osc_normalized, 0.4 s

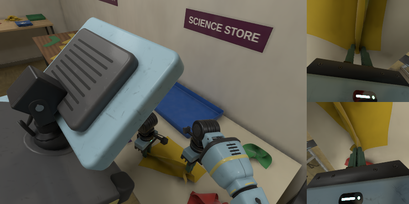R 497 -129 80, -17 1 -99, 98 -7 -17, 2. L 441 74 14, 0 -1 -100, -98 -20 0, 19. Base. Camera 125 -311 714, 53 58 -62, 75 -66 2

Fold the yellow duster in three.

[0.000, 0.000, 0.000, 0.000, 0.000, 0.000, 0.95, 0.020, 0.003, -0.003, -0.004, 0.001, -0.001, 0.82, 0.000, 0.000, 0.000]
